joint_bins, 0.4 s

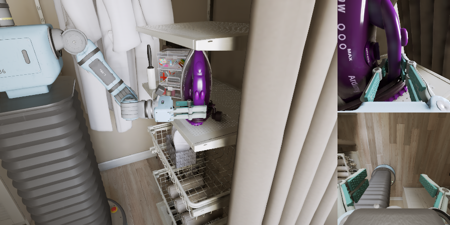R joints 70 0 45 0 -115 0, 553 -211 26, 0 0 -100, 0 -100 0, 120. L joints 4 32 106 -52 -76 -119, 411 559 58, 39 92 0, 91 -38 -19, 30. Torso joints 488. Camera 924 269 348, -84 30 -46, 36 93 -5

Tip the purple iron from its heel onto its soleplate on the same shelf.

127 129 132 129 126 128 255 136 136 138 137 116 153 0 128
